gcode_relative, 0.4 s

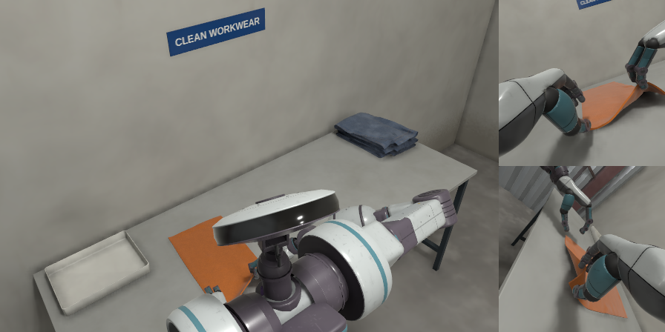R 464 -268 866, 37 14 -92, 27 93 25, 45, tips 21 25 153, 30 90 155, 6 91 154. L 455 -56 863, 59 -31 -74, -79 -1 -62, 45, tips 21 -25 153, 30 -91 154, 6 -90 154. Base. Camera -426 368 2176, 68 -45 -58, -58 -81 -4

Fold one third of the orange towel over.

T1 G91 G1 X-0.1 Y0.3 Z27.0 A0.0 B0.0 C0.0 S44.3
T2 G91 G1 X-3.3 Y0.2 Z24.4 A0.0 B0.0 C0.0 S44.8
